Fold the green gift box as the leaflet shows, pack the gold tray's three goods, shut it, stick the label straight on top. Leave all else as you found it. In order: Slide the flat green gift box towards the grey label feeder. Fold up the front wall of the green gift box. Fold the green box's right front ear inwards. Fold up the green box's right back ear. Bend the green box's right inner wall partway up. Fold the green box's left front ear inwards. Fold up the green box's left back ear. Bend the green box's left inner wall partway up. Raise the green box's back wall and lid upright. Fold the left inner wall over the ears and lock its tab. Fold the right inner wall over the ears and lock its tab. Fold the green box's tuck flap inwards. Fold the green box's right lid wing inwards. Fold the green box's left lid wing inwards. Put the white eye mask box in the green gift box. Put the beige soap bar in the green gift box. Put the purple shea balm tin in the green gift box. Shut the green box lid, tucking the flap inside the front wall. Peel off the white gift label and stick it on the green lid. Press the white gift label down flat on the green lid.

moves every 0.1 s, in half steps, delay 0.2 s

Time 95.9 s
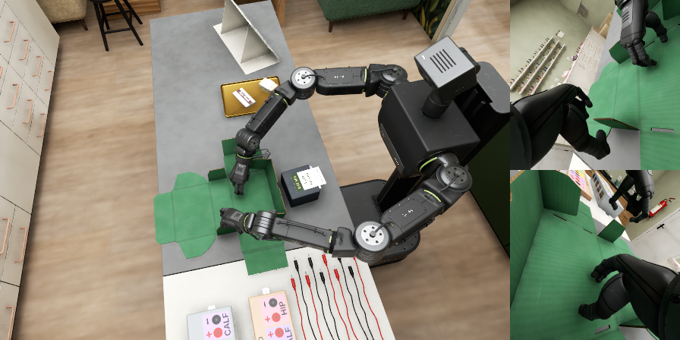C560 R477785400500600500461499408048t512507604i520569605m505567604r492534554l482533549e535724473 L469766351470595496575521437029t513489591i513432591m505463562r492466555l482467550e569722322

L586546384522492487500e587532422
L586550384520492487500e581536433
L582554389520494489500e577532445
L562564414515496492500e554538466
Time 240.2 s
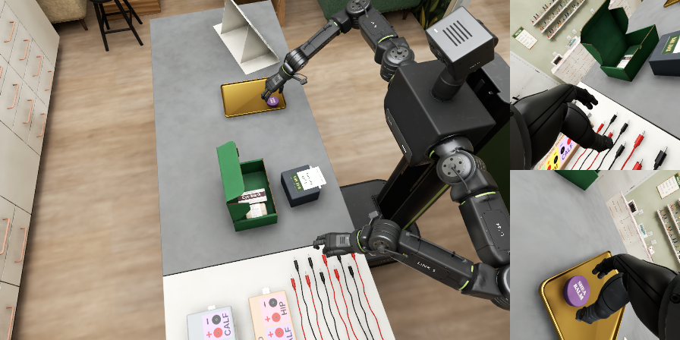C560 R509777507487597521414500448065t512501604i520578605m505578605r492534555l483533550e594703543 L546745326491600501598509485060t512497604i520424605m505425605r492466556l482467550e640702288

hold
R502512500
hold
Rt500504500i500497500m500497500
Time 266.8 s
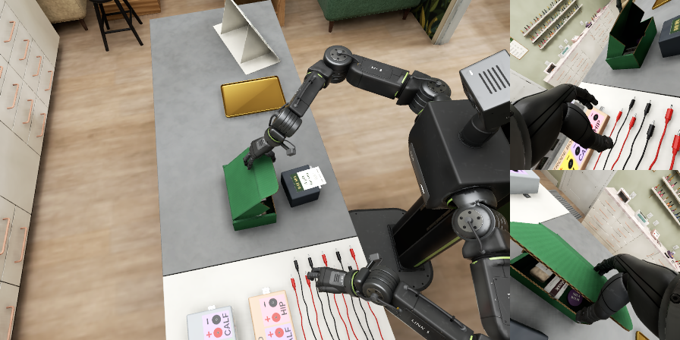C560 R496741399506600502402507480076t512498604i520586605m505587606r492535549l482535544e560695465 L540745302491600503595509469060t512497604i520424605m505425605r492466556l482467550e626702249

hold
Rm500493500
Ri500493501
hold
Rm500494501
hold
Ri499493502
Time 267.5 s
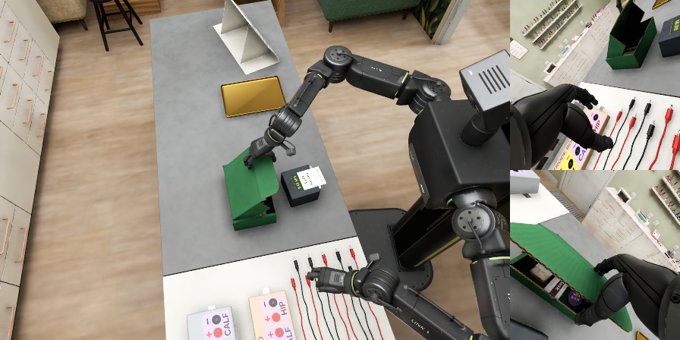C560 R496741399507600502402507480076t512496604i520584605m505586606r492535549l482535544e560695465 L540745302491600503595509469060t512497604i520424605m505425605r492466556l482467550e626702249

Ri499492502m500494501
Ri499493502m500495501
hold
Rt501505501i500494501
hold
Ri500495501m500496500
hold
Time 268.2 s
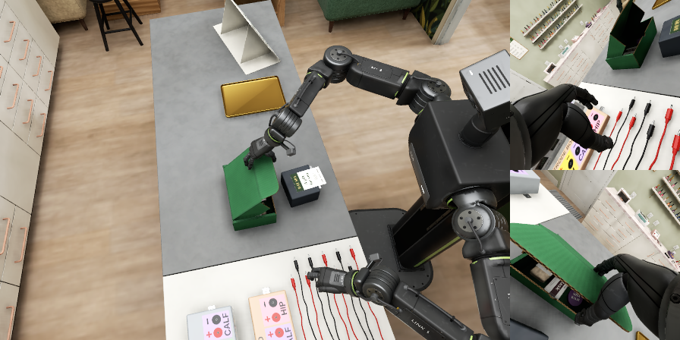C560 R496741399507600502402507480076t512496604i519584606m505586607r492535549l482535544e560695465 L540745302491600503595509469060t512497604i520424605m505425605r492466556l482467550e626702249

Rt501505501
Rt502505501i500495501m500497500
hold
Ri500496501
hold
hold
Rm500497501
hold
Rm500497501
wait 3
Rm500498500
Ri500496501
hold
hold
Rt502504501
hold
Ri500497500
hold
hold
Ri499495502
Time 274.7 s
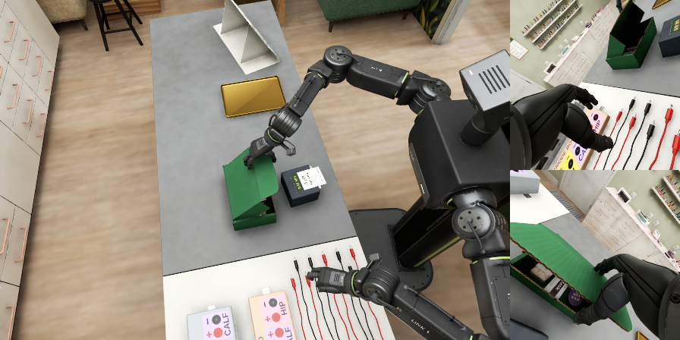C560 R496741399507600502402507480077t514496604i520585605m505587606r492535549l482535544e560695465 L540745302491600503595509469060t512497604i520424605m505425605r492466556l482467550e626702249

hold
hold
Rt500505501
Ri499494501
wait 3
Rt501505501i500493502
hold
hold
Rt500492499i501505499m501503499r500499506l501498506
Rt500491498i501506498m501504498
Rt500493498i501506498m501504498
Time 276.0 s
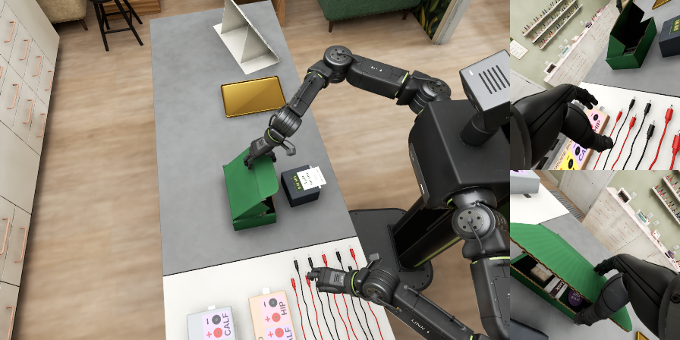C560 R496741399507600502402507480077t513496604i519585606m505587606r492535549l482535544e560695465 L540745302491600503595509469060t512497604i520424605m505425605r492466556l482467550e626702249

hold
Rr500500501
Rt501504502m500499501
Rt501505502i500498500m500498501
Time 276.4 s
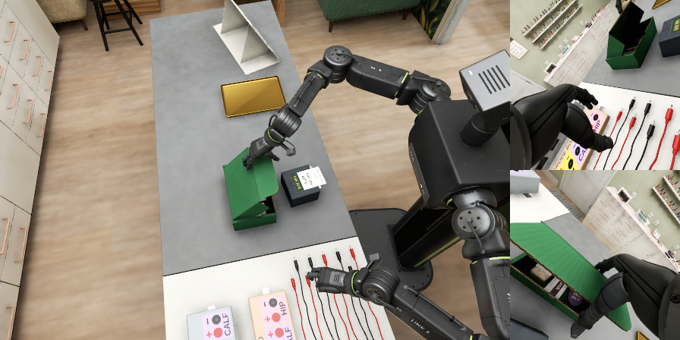C560 R496741399507600502402507480081t512484601i520592603m505592604r492534555l482533550e560695465 L540745302491600503595509469060t512497604i520424605m505425605r492466556l482467550e626702249

Rt501505502i500498501m500497501
Rt501505502i500497501m500496501
R494498501499500504500t501506502
R480490499496502516500i500496502m500495502
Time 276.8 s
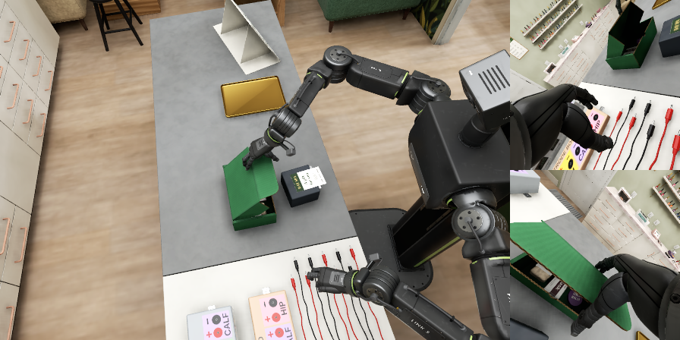C560 R496741399507600502402507480081t513486602i520592603m505593604r492534555l482533550e560695465 L540745302491600503595509469060t512497604i520424605m505425605r492466556l482467550e626702249

R464482497494502525500t501504502m500495502
R452478495493502531500i499496501e499498496
R449478492494500529500t500503501m500497501
R453478493494500523500
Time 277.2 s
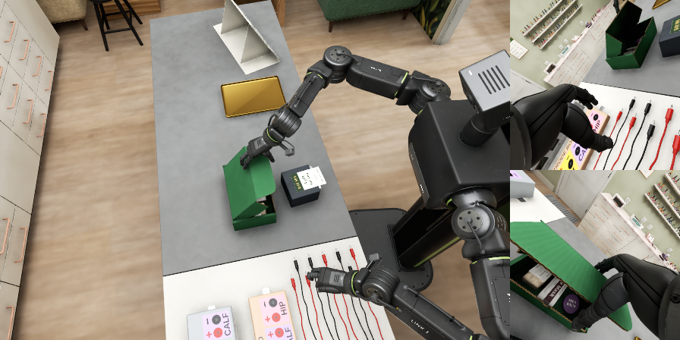C560 R492739398499600500402499481081t513489603i520590604m506590605r492534555l482533550e560695465 L540745302491600503595509469060t512497604i520424605m505425605r492466556l482467550e626702249

R464480495495500517500
R478486499
R498494502i500502500m500501499
R517502505t499500500m500502499
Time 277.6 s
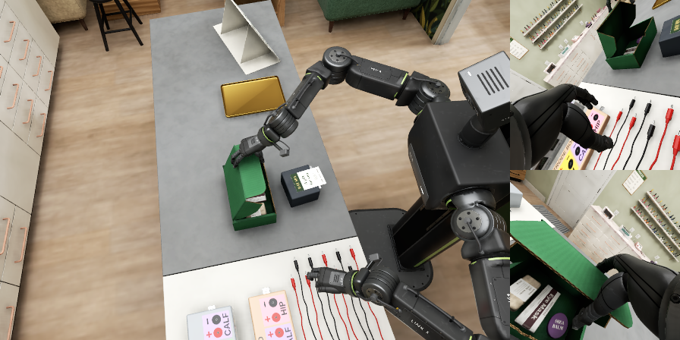C560 R484736397487599497403486481081t513492604i519587604m506587606r492534555l482533550e559695464 L540745302491600503595509469060t512497604i520424605m505425605r492466556l482467550e626702249

R531510507t500499500
R539512510t500498499
R543514511
R543516511501500496500t500499500
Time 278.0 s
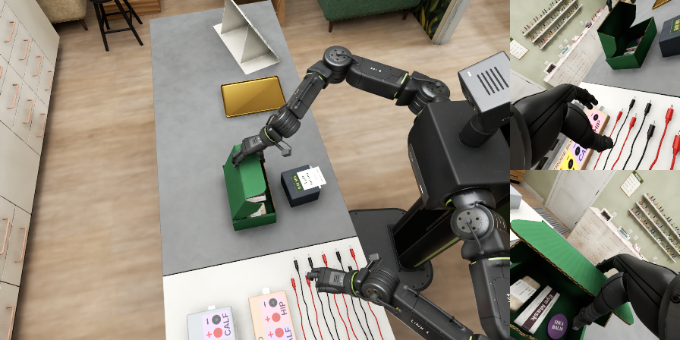C560 R486737397485599497403485481081t513491604i520589604m506589605r492534555l482533550e560695465 L540745302491600503595509469060t512497604i520424605m505425605r492466556l482467550e626702249

R541518508501500492500
R539520508501500490500
R537520508502500486500
R533518507505500479500
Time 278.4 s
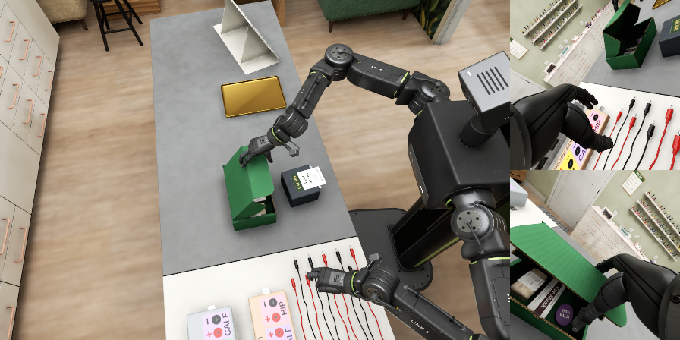C560 R493739399487599497403487481081t513490603i519590604m506590605r492534555l482533550e562697469 L540745302491600503595509469060t512497604i520424605m505425605r492466556l482467550e626702249

R531514507506500471500i501500500m499499500
R527512506507500465500e491486482
R524510504505500468500i501499500
R516506504503500478500
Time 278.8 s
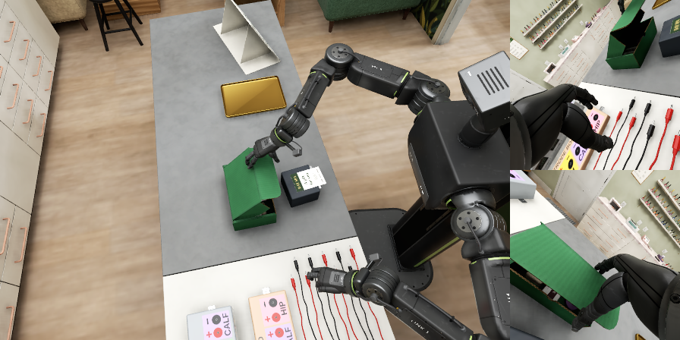C560 R498742400498600500402498481081t513490603i520590604m505590605r492534555l482533550e562697469 L540745302491600503595509469060t512497604i520424605m505425605r492466556l482467550e626702249

hold
Ri500501500
hold
Ri500502499m501500500
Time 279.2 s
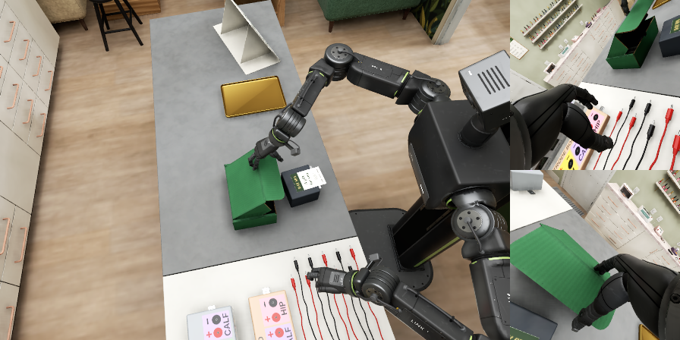C560 R501743400510599502402510481081t513490603i520587605m505590605r492534555l482533550e561695468 L540745302491600503595509469060t512497604i520424605m505425605r492466556l482467550e626702249

hold
R502500500t500502501i500499501m500498501
R500500500500500498500t500508502i500496501m500495501r500500499l500500499
R498502500t500508502r500500498l500500498
R496500499501502496500t500507502i500496501m500495500r500500498
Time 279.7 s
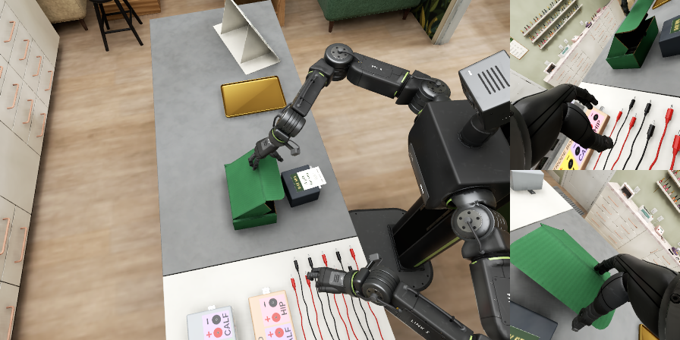C560 R501743400510599502402511481081t513491604i520588605m505589605r492534555l482533550e561695468 L540745302491600503595509469060t512497604i520424605m505425605r492466556l482467550e626702249

R494500501t500505501i500496501m500496500r500500498l500501499
R494500501t500504501i500496501m500496500
R494500501500502498500l500500499
R494502501501502496500t500502500i500497500m500497500
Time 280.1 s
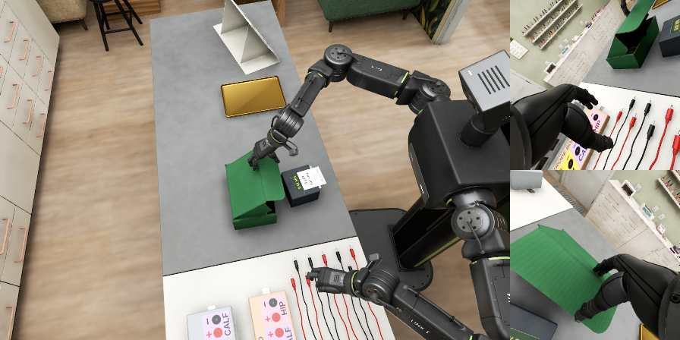C560 R500743400512599502402512482071t513500606i520584606m505584606r492534553l482533548e561695466 L540745302491600503595509469060t512497604i520424605m505425605r492466556l482467550e626702249

R494502501
R494502499t500501500
R492502499t500502500i500498500m500498500
R492504501
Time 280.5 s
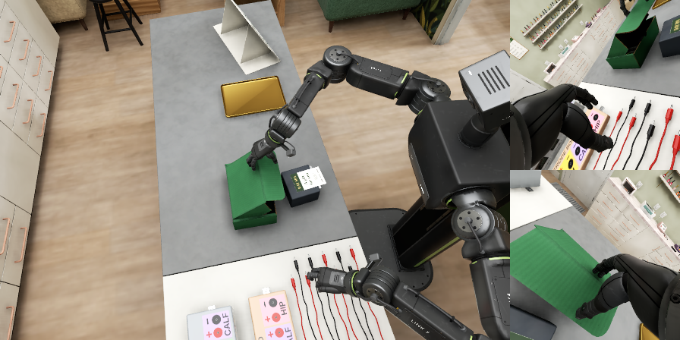C560 R498744400514599502402514483066t513502606i520580606m505581606r492534553l482533547e560695465 L540745302491600503595509469060t512497604i520424605m505425605r492466556l482467550e626702249

R492504501
R492504501t500501499i500499500m500499500
R492504501i500499500m500499500
R492504499t500501499i500498500m500498500
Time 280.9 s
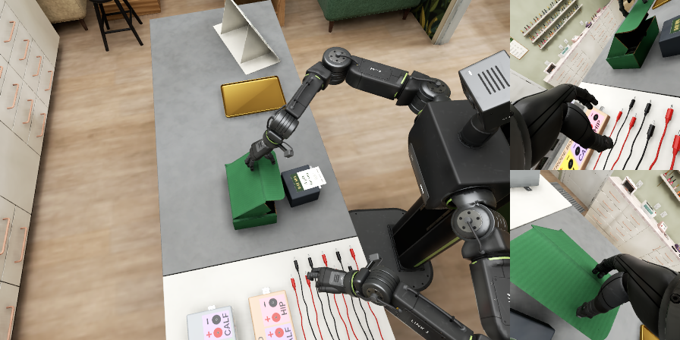C560 R497744399514599502402514483062t513504606i520579606m505579605r492534553l482533547e559696464 L540745302491600503595509469060t512497604i520424605m505425605r492466556l482467550e626702249

R494504499t500502500i500497500m500497500
Rt500503500i500497500m500497500
R500502502499500506500t500503500i500497500m500497500
R506504503498500516500t500503500i500497500m500497500
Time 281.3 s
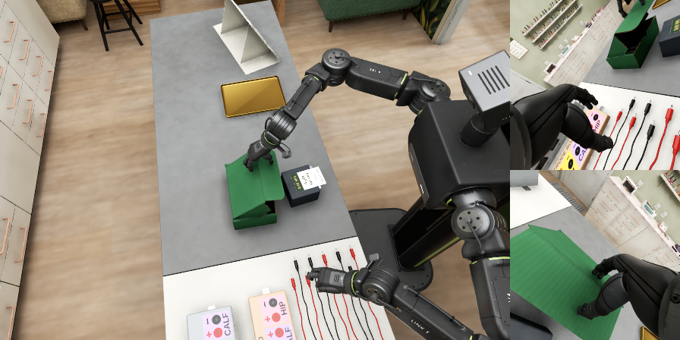C560 R495745399514599502402514483058t513506605i520576606m505577605r492534553l482533547e559696463 L540745302491600503595509469060t512497604i520424605m505425605r492466556l482467550e626702249

R507506505496500526500i500497500m500497500
R512508504495500532500t500503500i500497500m500497500
R509510505495500536500
R508512503492500539500t500504499i500497500m500498500
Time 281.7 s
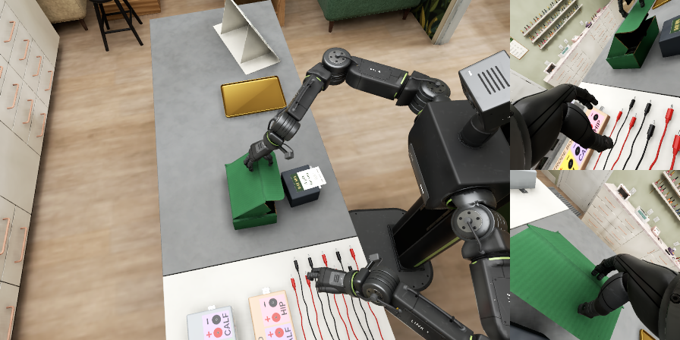C560 R495746399505600501402505483053t513508605i520574606m505574605r492534553l482533547e560697465 L540745302491600503595509469060t512497604i520424605m505425605r492466556l482467550e626702249

R506512503492500541500i500497500m500497500e516520531
R504514503492500541500t499505499i500496499m500497499
R504514501492498541500t499506499i500495499m500495499
R502514500492498539500t499507500i500495500
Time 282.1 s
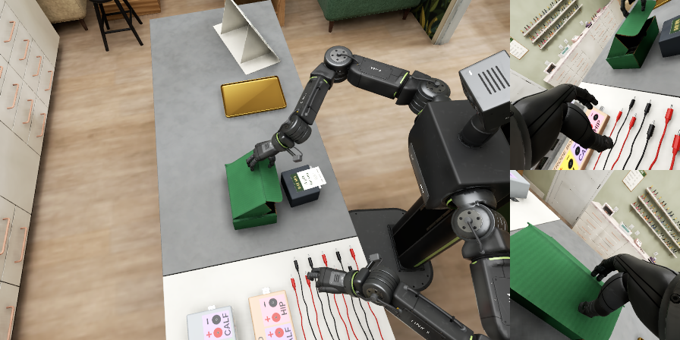C560 R496747399484599498403484483048t514510605i520571606m505571605r492534553l482533547e562700470 L540745302491600503595509469060t512497604i520424605m505425605r492466556l482467550e626702249

R502516500492500537500t500507499i500495500m500495500
R500516502493500535500r500501499
R498516502495500536500t500507499i500495500m500496500l500501499
R498516502495500536500m500496500r500501498
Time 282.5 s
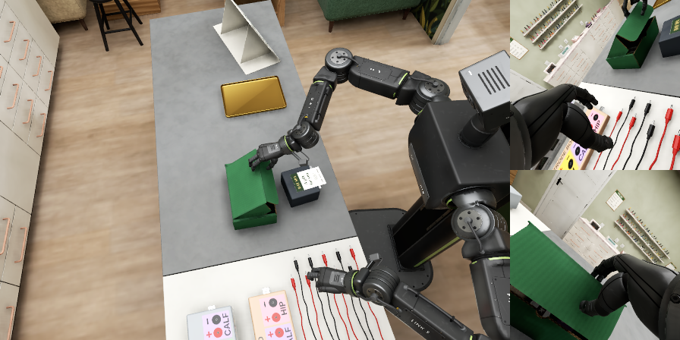C560 R495749399464593494408463484042t513513604i520567605m505567605r492534553l482533547e565705473 L540745302491600503595509469060t512497604i520424605m505425605r492466556l482467550e626702249

R498516502495500536500t500507500l500501498
R498516500493500533500r500500498
R498514500494500529500t500504500m500498500
Rt500502500i500498500m500499500
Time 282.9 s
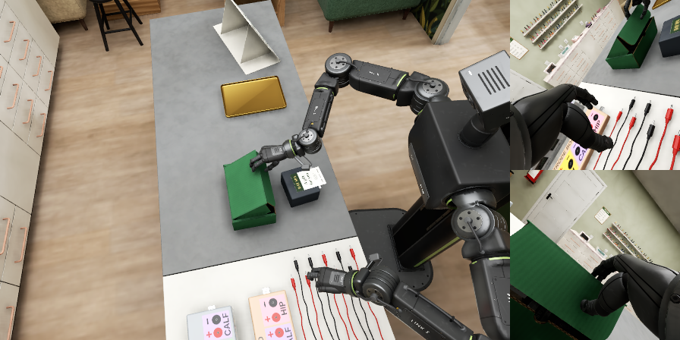C560 R494751399447584491417447485038t513514604i520565605m505565605r492535551l482534546e567712475 L540745302491600503595509469060t512497604i520424605m505425605r492466556l482467550e626702249

Rt501501500i500499500r500500501l501500501e500506498
R500502502r500500502l501499502
Rt501500500
Rr500500502l500499502
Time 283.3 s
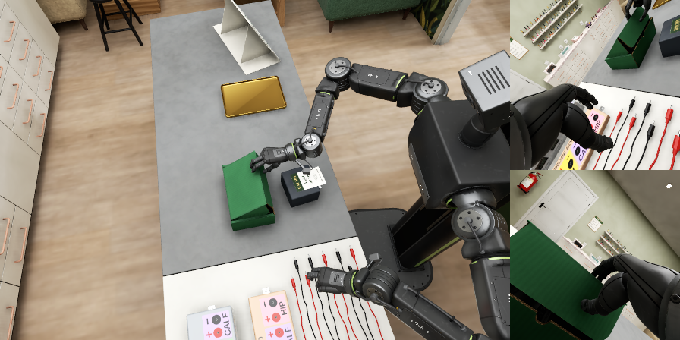C560 R494753399439579489423438486038t513514604i520565605m505565605r492535550l482534546e568717475 L540745302491600503595509469060t512497604i520424605m505425605r492466556l482467550e626702249

Ri499500500m501500500
Rr500499502
Rl500500501
R500502502499500506500
R500504502498500514500t499500500i501500500m499500500r500501499l500500499
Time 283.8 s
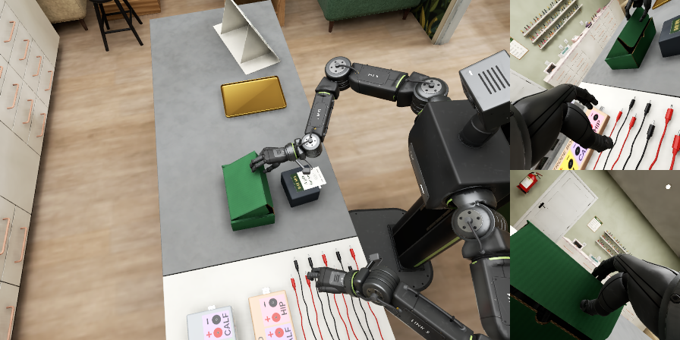C560 R494752399439578489423438487039t513514604i520565606m506565605r492534553l482533548e568716475 L540745302491600503595509469060t512497604i520424605m505425605r492466556l482467550e626702249

R500506502497498522500t500503500i500498500m499498500r500500502l500500502
R500508502496498528500t501513498i500493499m499493498r500500501l501500500
R500508502496498526500t502522495i499489498m500489497r500500498l500501499
Rt502523494i499489498m500489497l501500498
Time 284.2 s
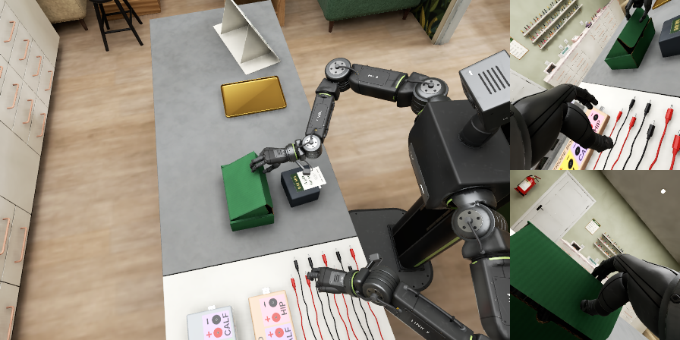C560 R493753399435575489426434487039t513514604i520565606m505565605r492534553l482533548e568718475 L540745302491600503595509469060t512497604i520424605m505425605r492466556l482467550e626702249

R500502500499500510500t501515496l501500498
R500500500t500504500i500495500m500495500r500500498l501500498
Rt499498501i500498500m500498500r500500498
Rt500498501r500500498l500500498
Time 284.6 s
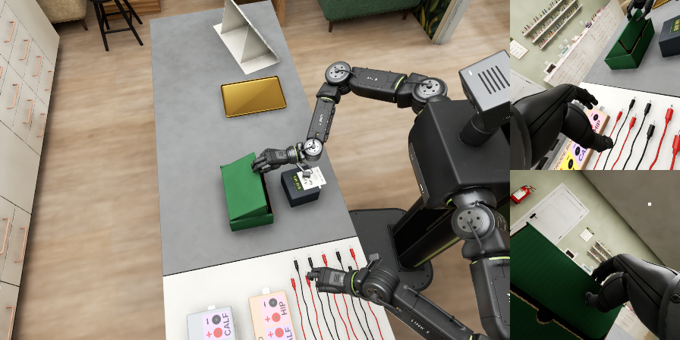C560 R493754399427568487434426487020t513527602i519559605m505559604r492534552l483533547e570722475 L540745302491600503595509469060t512497604i520424605m505425605r492466556l482467550e626702249

Rt500498501m500500499r499501498l500501499
Rt500501500i500498500m500498500r499501499
Rt500500501i500499500m500499500r500501501l500500501
R502504502500500502500t500499500r500500502
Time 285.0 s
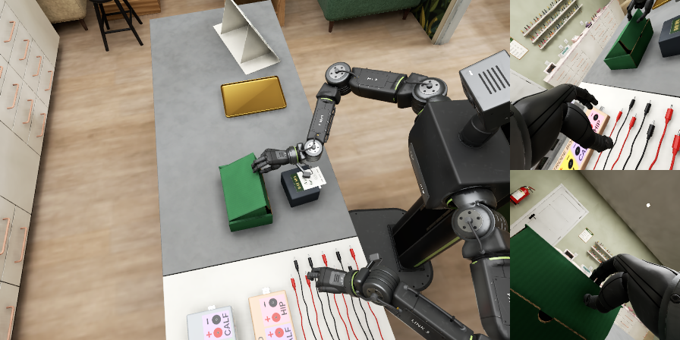C560 R493754399427567487434426487022t513523604i520558605m505558605r491535549l482534545e570722475 L540745302491600503595509469060t512497604i520424605m505425605r492466556l482467550e626702249

R506514503497500506500r500500503l500499502
R508524503497500510500l500500502
R510532503496500512500t500498500l500500502
R512532504499500506500i500501500m500501501r500500501
R512524504502498486500t500496501i500503500m500503501r500500501l500500501
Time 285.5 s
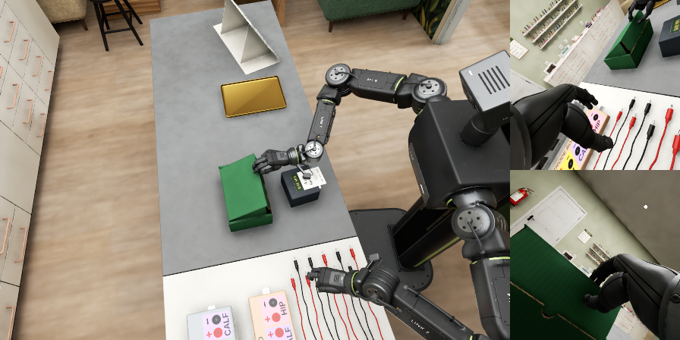C560 R494755399425565486437424488023t513523604i520558605m505558605r492535552l482533547e570724475 L540745302491600503595509469060t512497604i520424605m505425605r492466556l482467550e626702249

R510516503505498468500t500494500i500504500m500505500r500500502l500500501e495474507
R508508503507496456500t500491500i500507500m500507500l500499502e489454508
R508506503509496451500t500495500i500503500m500503500l500500501e483446504
R508508503510498449500t500494500i500506500m500506500r500499501e482446499
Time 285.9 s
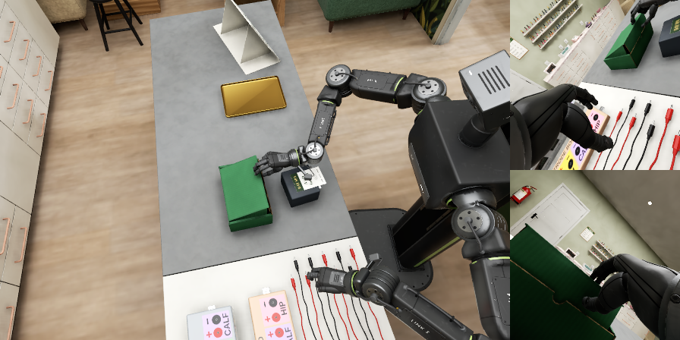C560 R495760399430570487431429487032t512518604i520562605m505563605r492535554l482533549e571725475 L540745302491600503595509469060t512497604i520424605m505425605r492466556l482467550e626702249

R506508503510498449500l501500501e479444493
R506508501510500449500t500495500i500507500m500507500
R504510501509500453500
R504510501509500457500
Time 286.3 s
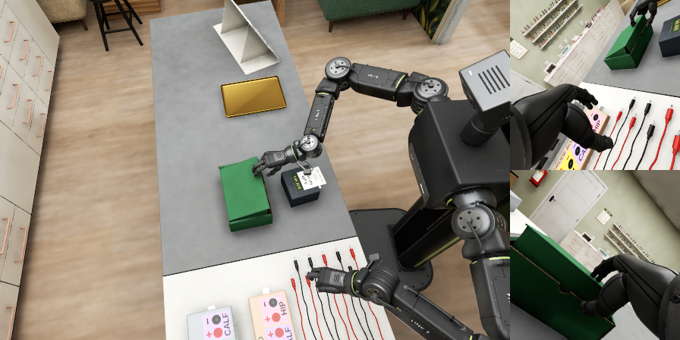C560 R496762400451587490415450483046t512511604i520569605m505570605r492534555l482533550e568717476 L540745302491600503595509469060t512497604i520424605m505425605r492466556l482467550e626702249

R502512500508500463500
R502512500507500467500i500499500m500499500
R502512500506500471500i500498500m500498500
R502512500504500476500
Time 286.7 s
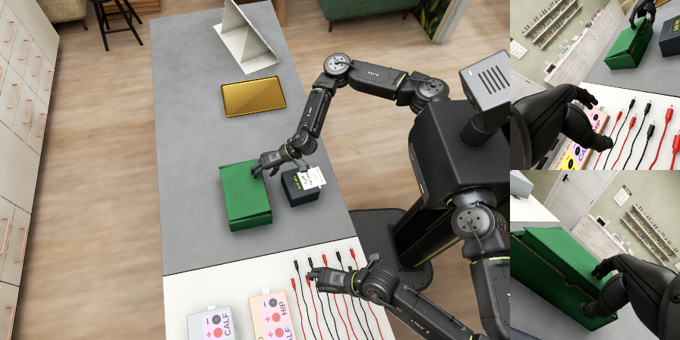C560 R497764400473596494406472481052t512509604i520573605m505574605r492534555l482533550e565710473 L540745302491600503595509469060t512497604i520424605m505425605r492466556l482467550e626702249

R502512500503500482500m500497500
R502512502i500499500m500497500
R502510502m500496500
hold
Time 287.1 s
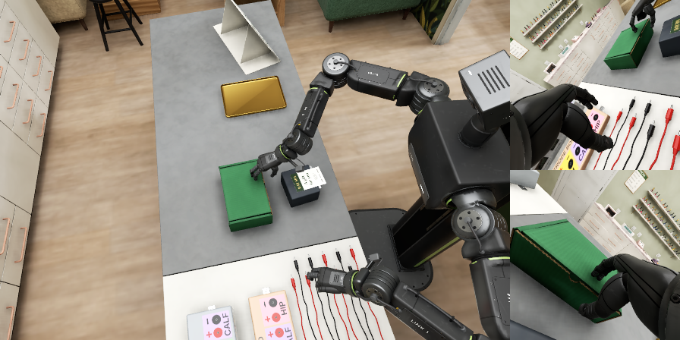C560 R498766400485599497403485481051t512508604i520571605m505573605r492534555l482533550e563708471 L540745302491600503595509469060t512497604i520424605m505425605r492466556l482467550e626702249

Rm500496500
hold
hold
R506478503
R508454503e501470506
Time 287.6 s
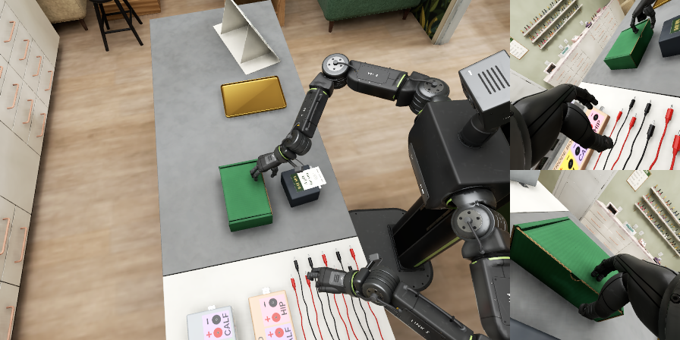C560 R498767400486599497403486481050t512508604i520571605m505570605r492534555l482533550e563708470 L540745302491600503595509469060t512497604i520424605m505425605r492466556l482467550e626702249

R510432503m500500501
R510426503m500502500
R508444503
hold
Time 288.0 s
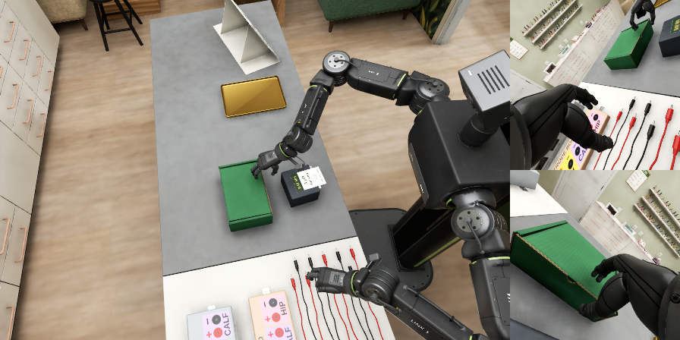C560 R498762400486599497403486481049t512508604i520571605m505569605r492534555l482533550e563705471 L540745302491600503595509469060t512497604i520424605m505425605r492466556l482467550e626702249

hold
R502496500
hold
hold
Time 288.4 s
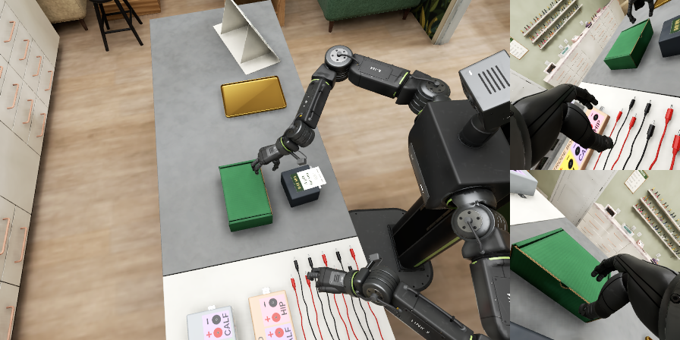C560 R499755400486599497403486481050t512508604i520571605m505571605r492534555l482533550e564701472 L540745302491600503595509469060t512497604i520424605m505425605r492466556l482467550e626702249

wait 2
B494499500
B482497500
B469494500
B457492500
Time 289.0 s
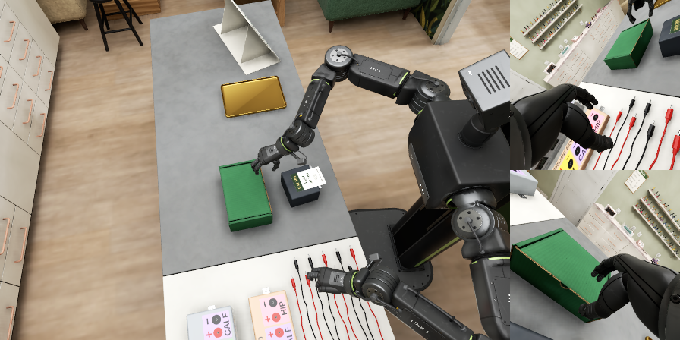C560 R499755400486599497403486481050t512508604i520571605m505571605r492534555l482533550e564701472 L540745302492600503595509469060t512497604i520424605m505425605r492466556l482467550e627702249

B448490499
B441489499
B437488499
B436488500
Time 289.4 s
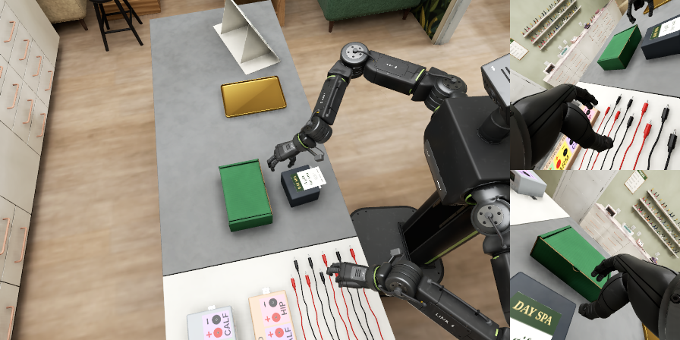C560 R516755404486599497403486481050t512508604i520571605m505571605r492534555l482533550e581701476 L557745306491600503594509468060t512497604i520424605m505425605r492466556l482467550e644701252

B437488500
B441488500
B448490499
B457492499
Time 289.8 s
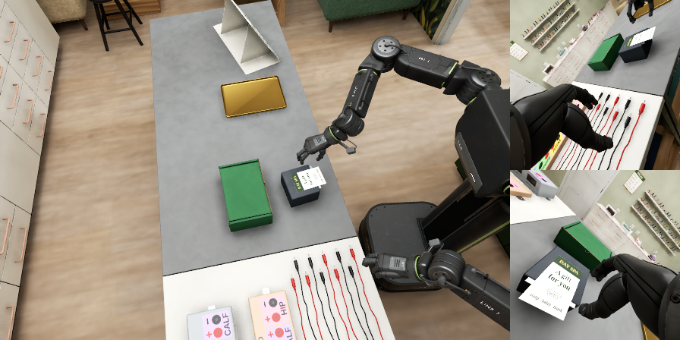C560 R543755410486599497403486481050t512508604i520571605m505571605r492534555l482533550e607701482 L583745312491600503594509468060t512497604i520424605m505425605r492466556l482467550e669702258

B468494500
B481496500
hold
hold
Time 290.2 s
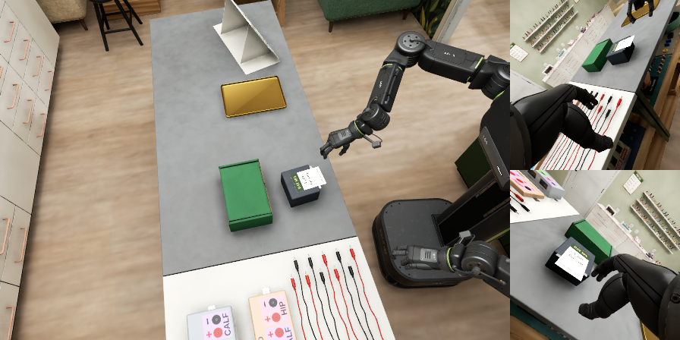C560 R562755415486599497403486481050t512508604i520571605m505571605r492534555l482533550e626701486 L602745317491600503594509468060t512497604i520424605m505425605r492466556l482467550e687702263

hold
hold
hold
hold
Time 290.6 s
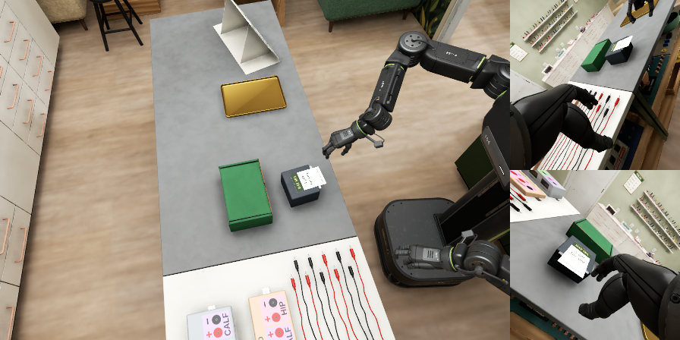C560 R562755415487599497403486481050t512508604i520571605m505571605r492534555l482533550e628701487 L602746317492600503594509468060t512497604i520424605m505425605r492466556l482467550e689702263

hold
hold
hold
hold
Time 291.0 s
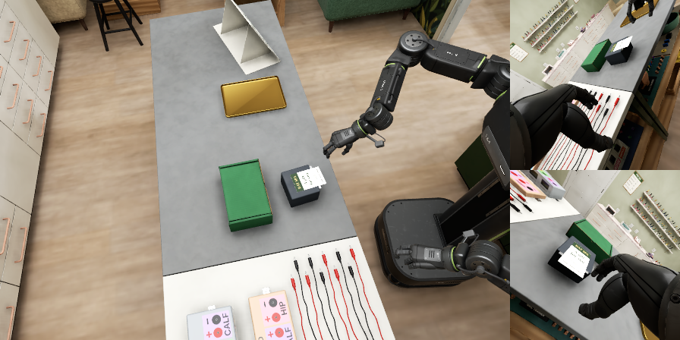C560 R563755415486599497403486481050t512508604i520571605m505571605r492534555l482533550e628701487 L603745317491600503594509468060t512497604i520424605m505425605r492466556l482467550e689702263

hold
R488502541494498523500t500505500i500496500m500496500
R471502574489496545500t500510500i500490500m500491500
R451498586484494564500t500504500i500498500m500498500
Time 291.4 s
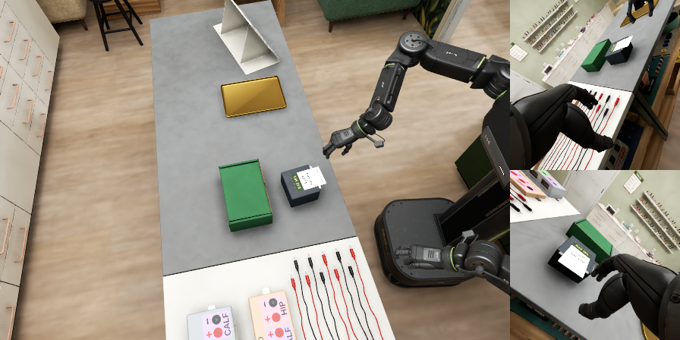C560 R563755415486599497403486481050t512508604i520571605m505571605r492534555l482533550e628701487 L603745317491600503594509468060t512497604i520424605m505425605r492466556l482467550e689702263

R441486568483492572500t501516497i500493499m500493498r500500499l500500498
R446474522483490574500t500502500i500496500m500496500r500500501l500500499
R461464480483490574500t500502500r500500501e517584496
R495458437483492570500t500498501i500497500m500497501r500500501l500500501e503582478
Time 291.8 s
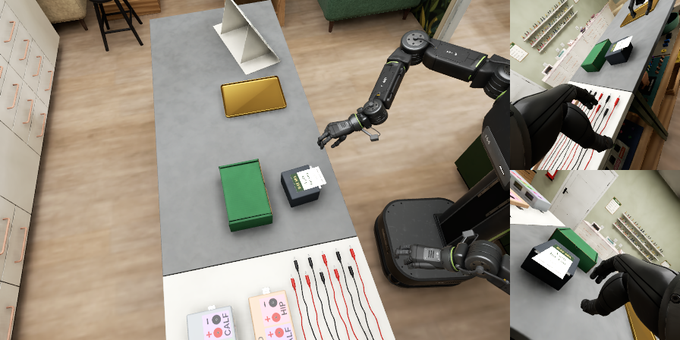C560 R555754425460591490411458481035t513517604i520565605m505565605r492534555l482533550e636708496 L603745317491600503594509468060t512497604i520424605m505425605r492466556l482467550e689702263

R532456408484492564500t501513497i499493498m500494498r500500499l500500499e497578467
R567458393486494554500t500500501i500498500m500498500r500500499l500500501e492568460
R583462395487496543500t500506499i500497500m500496499l501500500
R568472423492498527500t500494501i501502501m500502501l500500501
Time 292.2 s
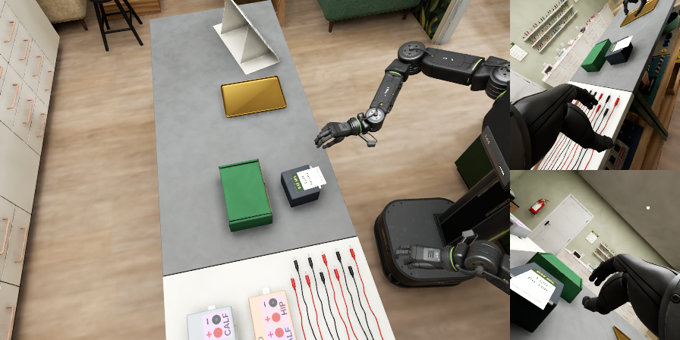C560 R551748419430569480434428481023t513522604i519558605m505558605r492534556l482533550e637720495 L603745317492600503594509468060t512497604i520424605m505425605r492466556l482467550e689702263

R541482456494498515500t500496501
hold
Ri500501500
hold
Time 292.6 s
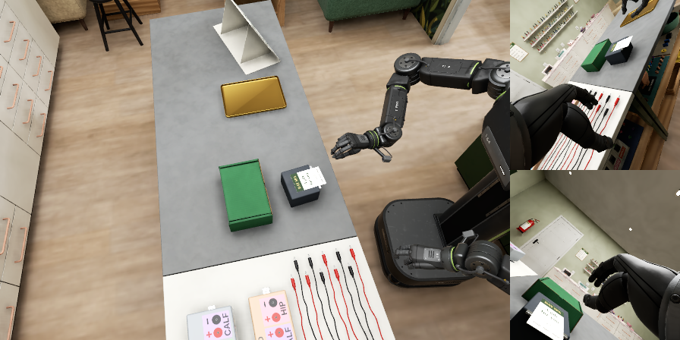C560 R561743405419554476448416484023t513522604i520557605m505558605r492534555l482533550e636728489 L603745317491600503594509468060t512497604i520424605m505425605r492466556l482467550e689702263

hold
R502538500
R502576502e508534487
R500608502e511548479
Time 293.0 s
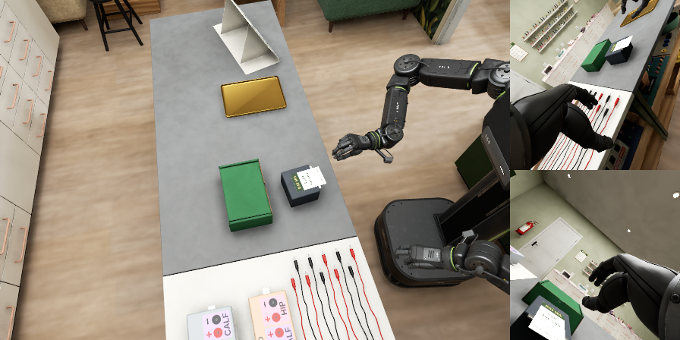C560 R562743404419553475449415485026t513520605i520558605m505559605r492534555l482533550e636728489 L603745317491600503594509468060t512497604i520424605m505425605r492466556l482467550e689702263

R500616502e512550475
R492608499e506546471
R483588495502498500500
R469560491
